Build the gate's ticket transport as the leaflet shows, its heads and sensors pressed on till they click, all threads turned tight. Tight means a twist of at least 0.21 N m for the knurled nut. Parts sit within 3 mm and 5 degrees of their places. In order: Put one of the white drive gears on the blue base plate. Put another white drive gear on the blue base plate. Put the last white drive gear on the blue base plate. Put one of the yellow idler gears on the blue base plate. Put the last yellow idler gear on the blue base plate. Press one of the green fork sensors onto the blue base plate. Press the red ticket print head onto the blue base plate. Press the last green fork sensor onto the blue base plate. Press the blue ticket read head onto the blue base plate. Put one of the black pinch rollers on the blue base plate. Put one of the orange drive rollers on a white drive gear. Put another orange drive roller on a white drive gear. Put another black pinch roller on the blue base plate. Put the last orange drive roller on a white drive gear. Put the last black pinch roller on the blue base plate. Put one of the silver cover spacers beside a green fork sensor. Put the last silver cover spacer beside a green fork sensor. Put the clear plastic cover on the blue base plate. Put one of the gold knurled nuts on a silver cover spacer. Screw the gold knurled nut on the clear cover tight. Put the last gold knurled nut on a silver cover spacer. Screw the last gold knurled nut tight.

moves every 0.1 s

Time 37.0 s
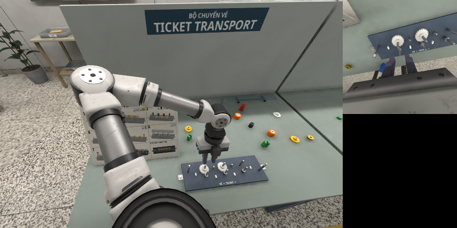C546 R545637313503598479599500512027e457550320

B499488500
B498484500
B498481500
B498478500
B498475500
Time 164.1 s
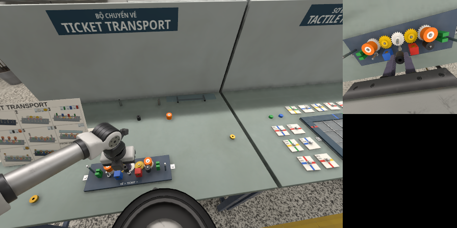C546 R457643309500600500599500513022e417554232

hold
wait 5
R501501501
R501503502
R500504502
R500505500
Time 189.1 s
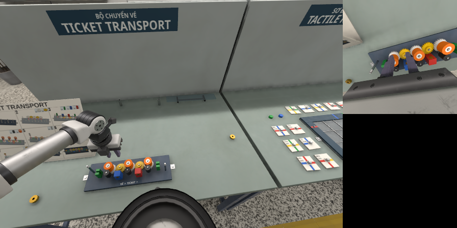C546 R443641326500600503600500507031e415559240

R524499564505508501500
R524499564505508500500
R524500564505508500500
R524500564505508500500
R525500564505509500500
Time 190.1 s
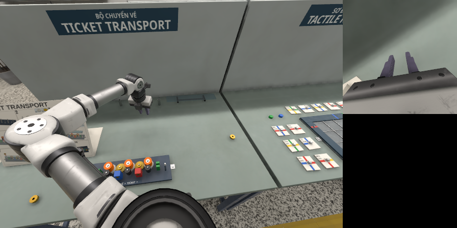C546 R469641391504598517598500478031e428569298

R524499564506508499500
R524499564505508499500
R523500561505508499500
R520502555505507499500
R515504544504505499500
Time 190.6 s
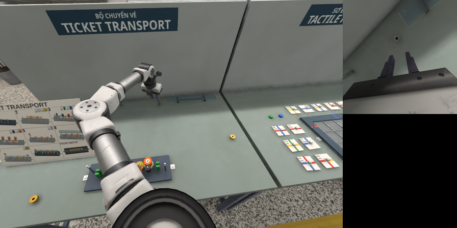C546 R481641421509597523594500465031e449576320

R511505534503504500500
R506506521502502500500
R502507511
R499505504501500500500
hold
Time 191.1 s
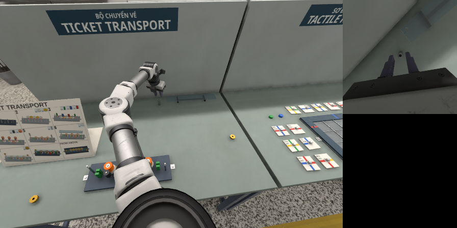C546 R485644431511596525592500462031e460579327

hold
hold
hold
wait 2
R500505499
R500511499
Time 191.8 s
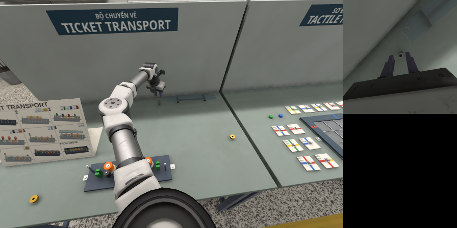C546 R485645431510596525592500461031e459580327

R500519499
R500522500
R500519500
R500513500
R500506500
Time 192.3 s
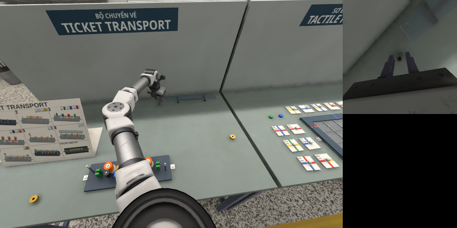C546 R485654430510596525592500461031e460584327

hold
hold
R500500500500500500469
hold
hold
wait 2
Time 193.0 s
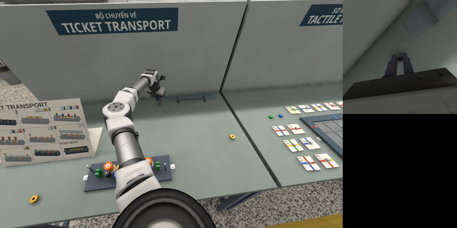C546 R485654430510596525592500461016e460585327

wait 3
R500494500500502500500
R500486498500504500500
R501473493500510500500
R503464485500516500500
R505461472500524500500
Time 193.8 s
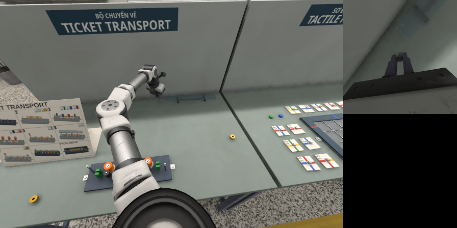C546 R485645428514596524586500450016e456580325

R506465458500531500500
R507475447500536500500
R509485441499537500500
R510493438499538500500
R509496437499539500500
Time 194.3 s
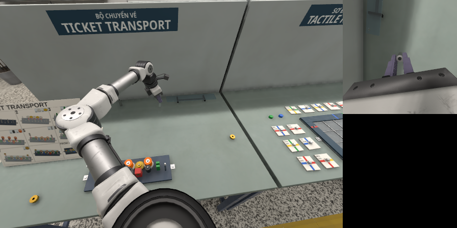C546 R489633402524596513543501410016e438575311

R508497437499539500500
R508497437499538500500
R508497437499538500500
R508497437499539500500
R507498437498539500500
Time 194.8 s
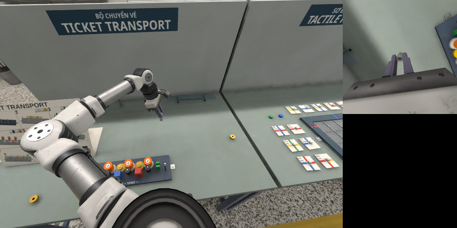C546 R493631371526596495477501403016e427576297

R507498437498539500500
R507497438499538500500
R506496438499538500500
R506497438499539500500
R505498439499538500500
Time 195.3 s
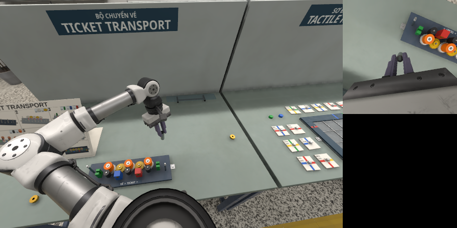C546 R496629339517596479421500438016e421576287

R505499442499535500500
R504500447499531500500
R504502457499525500500
R503504468499518500500
R502506481499510500500
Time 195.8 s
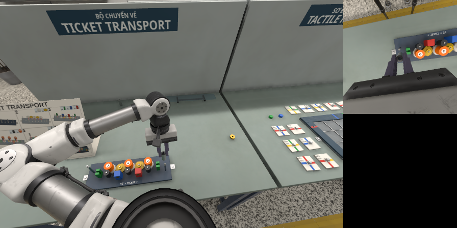C546 R498629315504596473401500483016e419577281

R501507491
R501505497
hold
hold
R500500500500501500500
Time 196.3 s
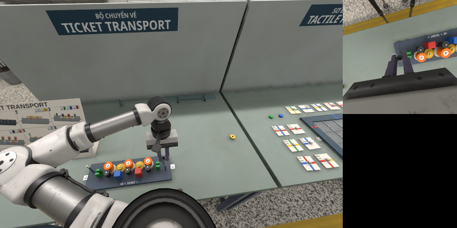C546 R498631313504596473401500487016e419578280

hold
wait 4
R501500500
R502500500
R503501500
R503501500
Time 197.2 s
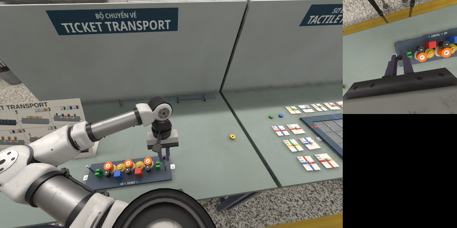C546 R499631313503596473401500487016e419578281

R502502500
R501504500
R500506500
R500506500
R500506500
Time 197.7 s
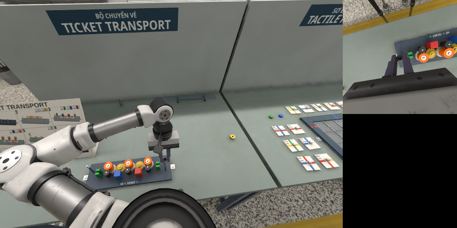C546 R499633313503596473401500487016e419579281

R500506500
R500506501
R500506501
R500500500
hold
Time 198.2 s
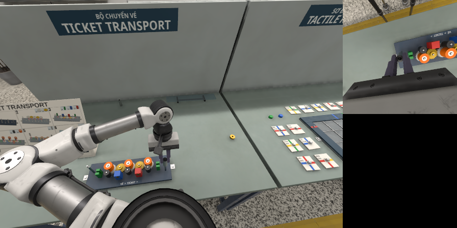C545 R499635313503596473401500488016e419580282

hold
hold
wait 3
R500500501
R501501502
R501501502
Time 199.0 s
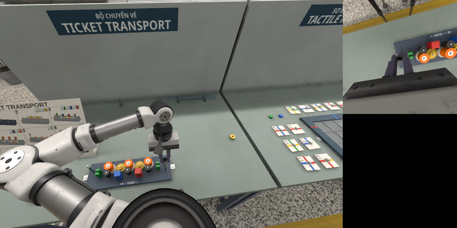C546 R499635313503596472401499488016e419580282

R502501503
R501501502
R500501499
R499501498
R498500497
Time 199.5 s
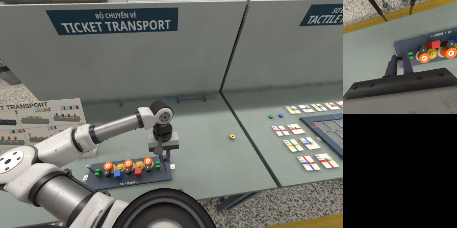C546 R499636313503596473401500487016e419580281

R498500497
hold
R500500499
R501501500
R501502501
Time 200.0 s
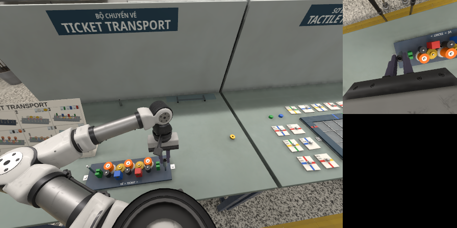C546 R499636313503596473401500487016e419580281

R501504501
R500505500
R500504500
R500502500
hold
hold
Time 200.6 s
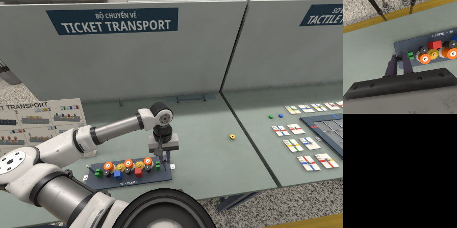C546 R499638313503596473401500487016e419581281

R500504500
R500509500
R500517500
R500522500
R500523500
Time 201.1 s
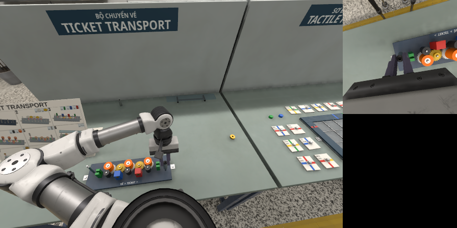C546 R499644313503596473401500488016e419584281

R500521500
R500516500
R500510500
hold
hold
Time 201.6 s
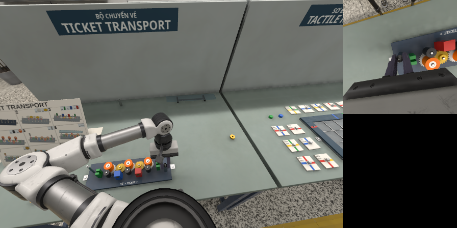C545 R499651313503596473401500488016e419587281

R500501500500499499510
R500500500
R500500500500500500500
hold
hold
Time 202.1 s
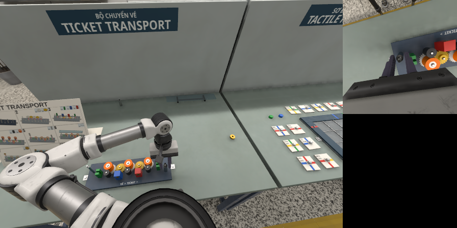C546 R499651313504596473401500487026e419587281

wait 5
R501500500
hold
hold
hold
R500493500
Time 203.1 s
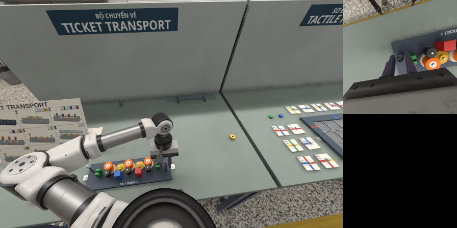C546 R499650313504596473401500487026e419587281

R500486500
R500477500
R500472499
R500475500
R500484500
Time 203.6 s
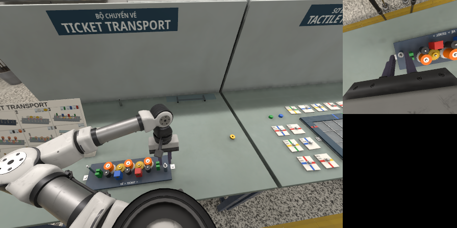C546 R499640313504596473401500487026e419582281

R500493500
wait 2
R500500500
B501500500
B509496500
B522490500
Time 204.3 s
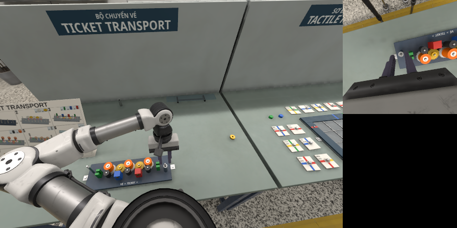C545 R499638313504596473401500487026e419581282

B537484500
B545481500
B545481501
B537484501
B522490500
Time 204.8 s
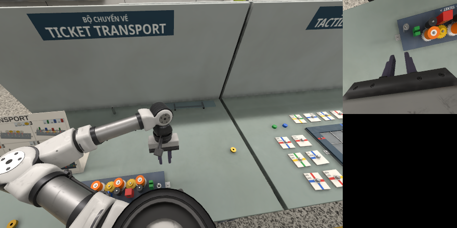C546 R499638313504596473401500487026e419581281

hold
hold
hold
hold
hold
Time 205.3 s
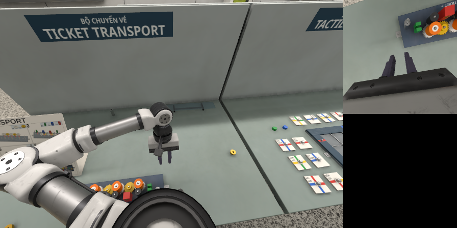C546 R499638313504596473401500487026e419581281

hold
hold
R496500505501500500506
R490501511502499500500
R479501521503498501500
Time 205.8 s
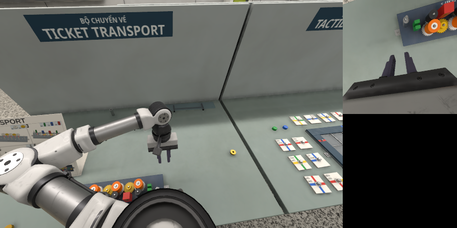C546 R498638315504596474401500487026e418581280

R470501530505498501500
R461501540507497501500
R456502546508496501500
R453502548508496502500
R453502549509496502500
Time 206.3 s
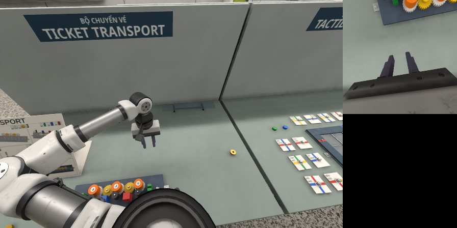C546 R478639335503599485402500481032e417580274

R453501549509496502500
R453501549509496502500
R453501549509496503500
R453502550510496503500
R452502550510496503500
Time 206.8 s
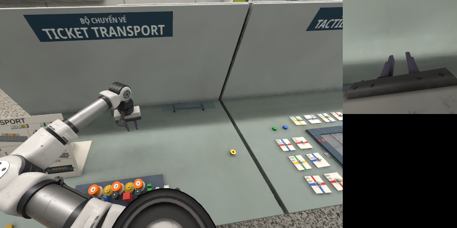C546 R454639359500600500403500474032e417580275

R452501549509496502500
R452501549509496503500
R453501550509496503500
R453501550509496503500
R453501550509496503500
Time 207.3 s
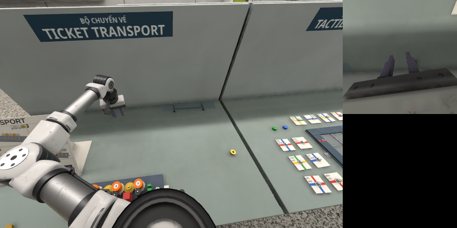C546 R429640384496599514405501467032e421581285

R456501547509496504500
R461502542508497504500
R468504534507497503500
R476506527505498502500
R486508517503499501500
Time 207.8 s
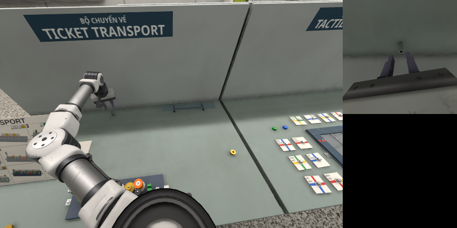C546 R411642402490597524407500462032e428583298

R494508509
hold
R500502501501500500500
hold
hold
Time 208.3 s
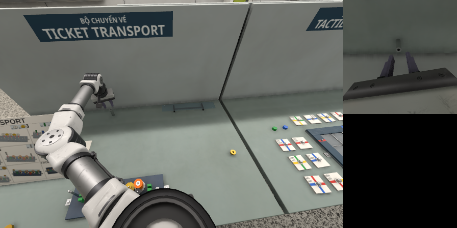C546 R409644405490596526407501462032e429584299

hold
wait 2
R501505500
R502511499
R502519499
R500522499
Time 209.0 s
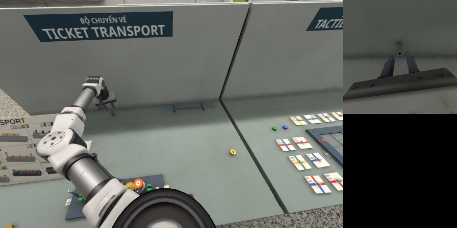C546 R410650404490596526407501462032e429586299

R500519500
R500513500
R500506500
hold
hold
R501500500500500501468
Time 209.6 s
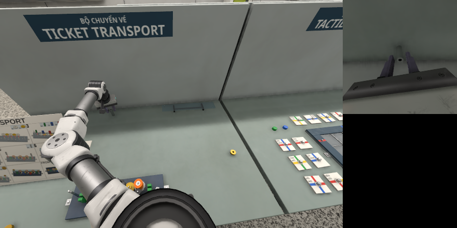C546 R409654404490596526407501462032e429589299

hold
R500500500500500500500
hold
hold
hold
hold
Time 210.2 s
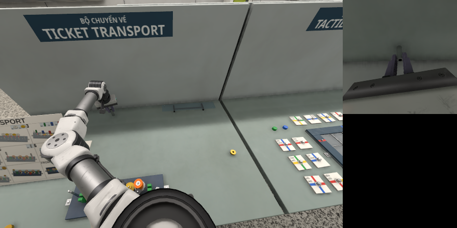C546 R410654404490596526407500462016e429589299

hold
R500493500500498500500
R500484498500495500500
R500471491500489500500e492488490
R501462482500482500500
R502462468499473500500
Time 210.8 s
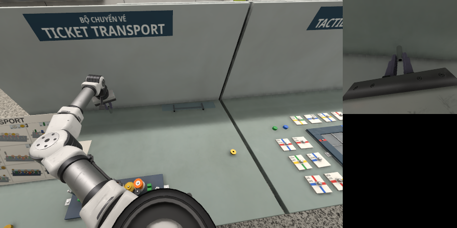C546 R410643401486596524414500449016e426583296

R502467456499466499500
R503479446499462499500
R504487442499459499500e483492461
R505494439499458500500
R505497439499458500500
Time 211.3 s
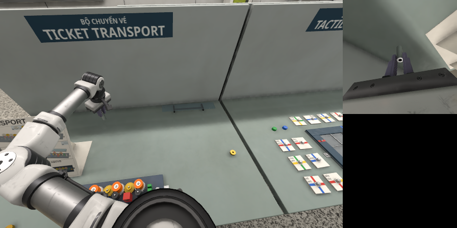C546 R411634375474596511464501407016e418578278

R505499438499458499500
R506497439499458499500
R506497438499458499500
R506497438499457500500e495483464
R506497438499457499500e498469463
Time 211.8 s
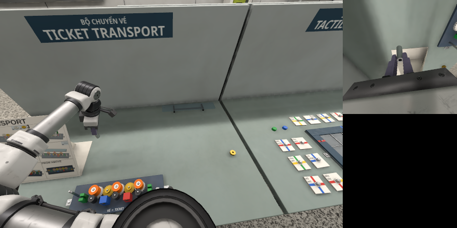C546 R414632344474596491536501407016e413574259

R506497438499458499500e500471461
R505497439499458499500e503471459
R504497439499457499500e504479456
R503496440500457499500
R500497441500458500500
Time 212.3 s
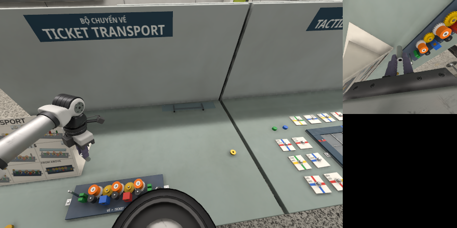C546 R416629314487596476589501455016e415561237

R494498443499461500500
R489498447499465499500
R487500456500473499500
R488503465500481500500
R492507479500489500500
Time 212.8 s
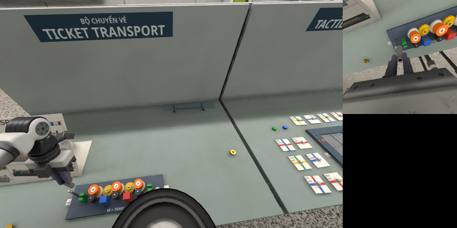C546 R411629289502596473600500508016e421560215

R496509490
R498506497499499500500
hold
hold
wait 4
R499500501
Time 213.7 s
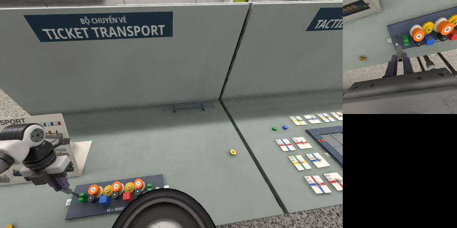C546 R410631286504596472599500513016e421561213

R498501501
R496501501
R496501501
R497502501
R499503500
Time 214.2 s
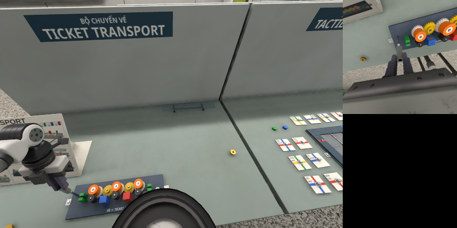C546 R408632287504596472599500513016e421562214

R499504500
R500505500
R500506500
R500506500
R500505500
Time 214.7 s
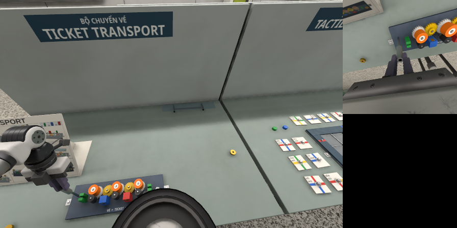C546 R408635287504596472599500513016e421563214

R500505500
R500505500
R500505500
R500500500
hold
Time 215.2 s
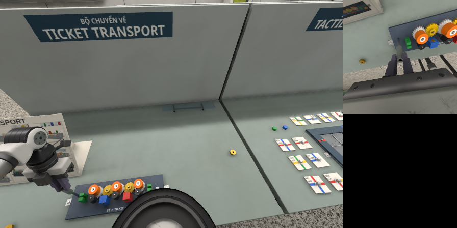C546 R408636287503596472599500513016e420564214

hold
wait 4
R501501500
R501501501
R501501502
hold
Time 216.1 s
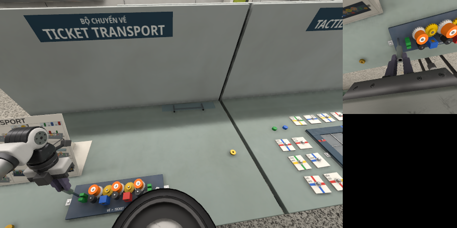C546 R408636287503596472599500513016e420564214

R500501499
R499500498501500500500
R498500497
R497500497
hold
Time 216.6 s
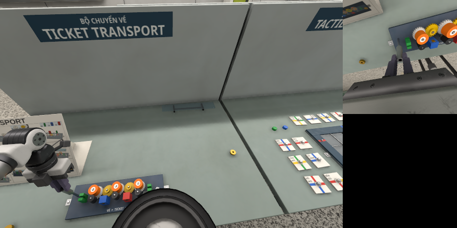C546 R408636287504596473599500513016e421564213

hold
R499501499
R500501500
R500503500
R500505500
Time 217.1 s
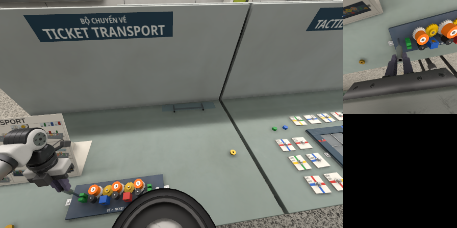C546 R408637287504596473599500513016e421564214

R500505499
R500503499
hold
hold
R500504499
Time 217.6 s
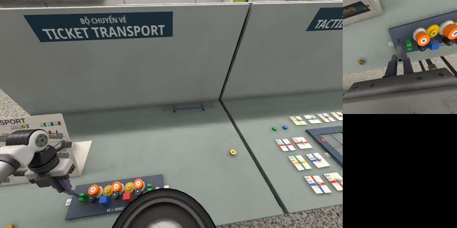C546 R408638287503596473599500513016e420565213

R500509500
R500517500
R500522500
R499524499
R499521499
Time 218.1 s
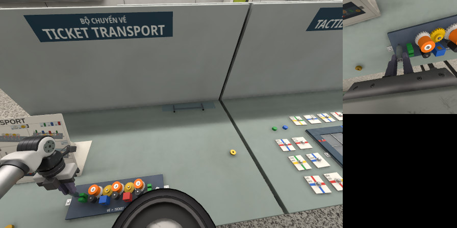C546 R408647287504596473599500513016e419569214

R499516499
R499510499
R499505499
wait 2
R499501499500500500510
R499500499
